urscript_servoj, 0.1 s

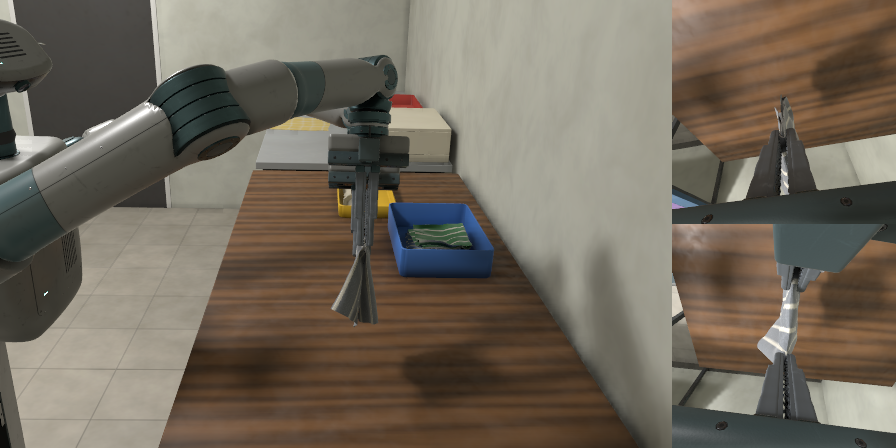R joints 123 2 -114 62 -63 105 -37, 665 -58 270, -1 -35 -94, 100 -2 -1, 3. L joints 111 30 -103 85 132 -63 -45, 665 33 208, -1 -56 -83, 100 -2 0, 8. Torso joints 569. Base. Camera 613 -1010 676, 0 93 -37, 100 1 2
servoj([2.1439, 0.0280, -1.9854, 1.0838, -1.1027, 1.8285, -0.6505]) # right
rq_move(249) # right
servoj([1.9450, 0.5217, -1.8054, 1.4788, 2.2990, -1.1042, -0.7788]) # left
rq_move(239) # left
set_torso([0.569])
set_base([0.000, 0.000, 0.0000])

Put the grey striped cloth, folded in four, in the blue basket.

servoj([2.1462, -0.0350, -2.0456, 1.0631, -1.1500, 1.8998, -0.6623]) # right
rq_move(253) # right
servoj([1.8552, 0.5621, -1.7588, 1.5191, 2.3506, -0.9770, -0.8379]) # left
rq_move(245) # left
set_base([0.000, 0.000, 0.0001])
